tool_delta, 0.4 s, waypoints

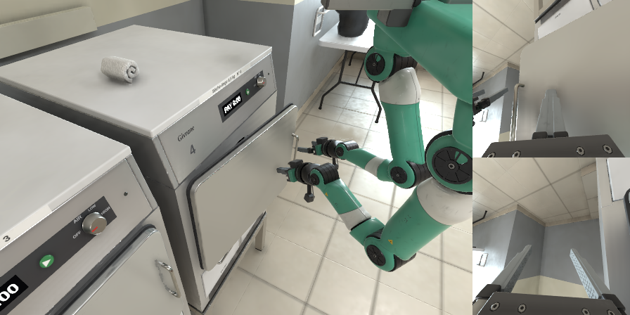R 293 729 957, -38 50 78, -90 0 -44, 79. L 152 679 747, -37 57 73, -89 0 -45, 0. Base. Camera 1465, -1 64 77, 100 2 0

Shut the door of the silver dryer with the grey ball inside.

R500500500500500500500 L468513542498500499500 B500500500
